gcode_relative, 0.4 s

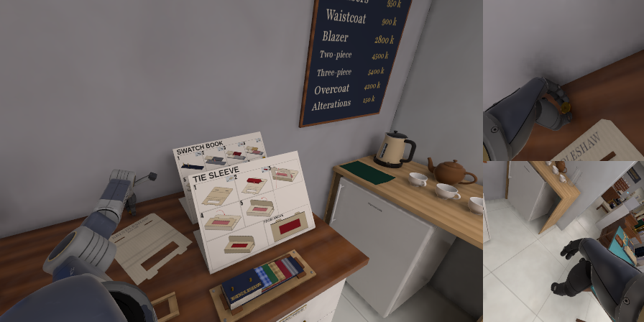R 251 -450 181, 0 0 -100, 99 -17 0, 63, tips 15 8 124, 24 85 125, 6 86 125, -10 40 66, -21 39 60. L 363 836 16, 0 0 -100, -19 -98 0, 20, tips 15 -28 124, 23 -63 125, 7 -64 125, -10 -40 63, -21 -39 57. Base. Head 38 26. Camera 105 58 581, 71 55 -44, 62 -79 0

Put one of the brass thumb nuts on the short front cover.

T1 G91 G1 X0.0 Y0.0 Z0.0 A0.0 B0.0 C0.0 S62.4
T2 G91 G1 X-5.7 Y-14.4 Z33.8 A-0.1 B0.1 C0.5 S4.3
T2 M100 (thumb) 0.0 -4.2 -1.0
T2 M100 (index) 0.5 2.8 0.1
T2 M100 (middle) -1.0 3.2 -0.7
T2 M100 (ring) 0.1 0.1 -2.8
T2 M100 (little) -0.6 -0.1 -1.6
